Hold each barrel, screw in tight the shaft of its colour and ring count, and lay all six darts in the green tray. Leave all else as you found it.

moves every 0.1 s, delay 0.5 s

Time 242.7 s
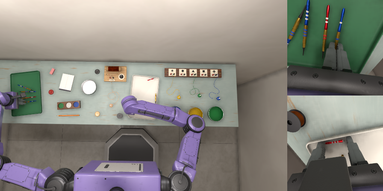C583 R486792267500600500513500599052e566738242 L318791273499600500514500401005e346710198

hold
R501500500500500500497
hold
R500500500500500500497
hold
R500499500
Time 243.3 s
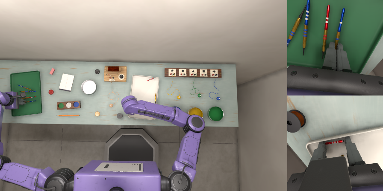C583 R486792267500600500513500599046e566738242 L318792273499600500514500401005e346710198

R502498499
R504498499
R507499499
R507500499
R506501499
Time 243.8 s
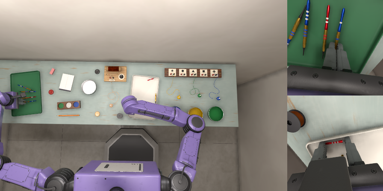C583 R486792267500600500513500599044e566738242 L318792273499600500514500401005e346710198

R504502499
hold
hold
hold
R500500500500500500508
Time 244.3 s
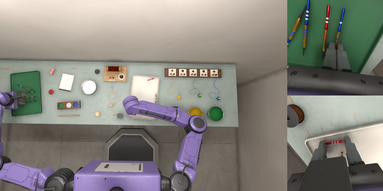C583 R488791267500600500513500599044e568738241 L318792273499600500514500401005e346710198

hold
hold
hold
R500498500500500500476
R500492500500499500500
R500485500500494500500e500496502
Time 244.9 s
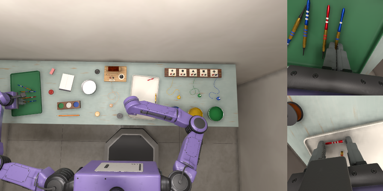C583 R489792267500600500513500599052e569738241 L318792273499600500514500401005e346710198

R500480500500481500500e500494503
R500478501500467500500e499495503
R500480501500455500500e498495503
R500483501500449500500e497501501
R499488501500447499500e496505500
R499492501500446499500e495508499
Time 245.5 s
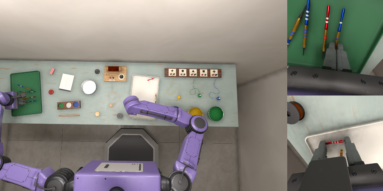C583 R489789267500600500510500599044e569737241 L318792273499600500514500401005e346710198

R500496501500446499500e495510497
R500499501500448500500e496512495
R500502500500457500500
R500505500500467500500
R500504500500481500500
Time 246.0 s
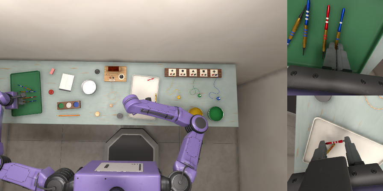C583 R489780267500600500443500582044e568736242 L318792273499600500514500401005e346710198

hold
hold
hold
R504502503500507500500e501503498
R507504508500514500500
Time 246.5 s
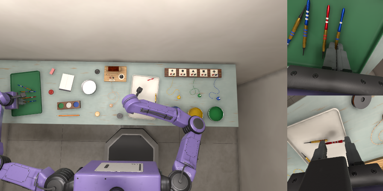C583 R488780267500600500402500520044e566741240 L318792273499600500514500401005e346710198

R513509514500520500500
R516513519500523500500
R516517518500523500500e506506493
R513518515500521500500e504508493
R507516508501514500500e502508494
